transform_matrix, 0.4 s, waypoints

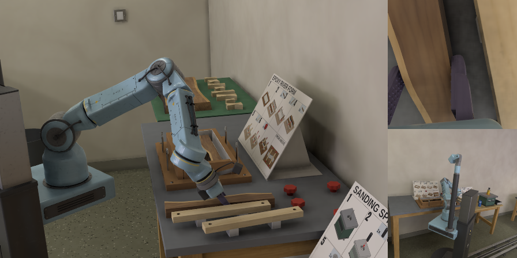R 250 -583 24, 44 -32 -84, -58 -82 0, 52. Base. Camera -710 -1527 693, 63 71 -31, 73 -68 -5
matrix: 0.687 -0.577 0.442 0.250 -0.482 -0.817 -0.316 -0.583 0.543 0.004 -0.840 0.024; gripper: 0.052
base: 0.000 0.000 0.000

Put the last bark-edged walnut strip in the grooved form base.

matrix: 0.687 -0.577 0.441 0.250 -0.483 -0.817 -0.316 -0.583 0.543 0.004 -0.840 0.024; gripper: 0.042
